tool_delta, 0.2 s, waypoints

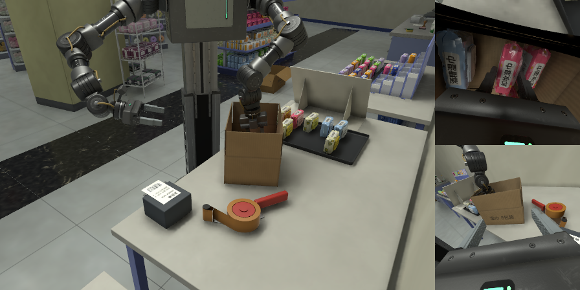R -205 447 994, 97 21 8, 8 0 -100, 99. L 170 627 1144, 19 98 -3, 97 -19 -13, 44. Base. Camera 1494, 0 49 87, 100 0 0

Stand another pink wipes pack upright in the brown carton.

R501500501500500500500 L501499505500500500515 B500500500
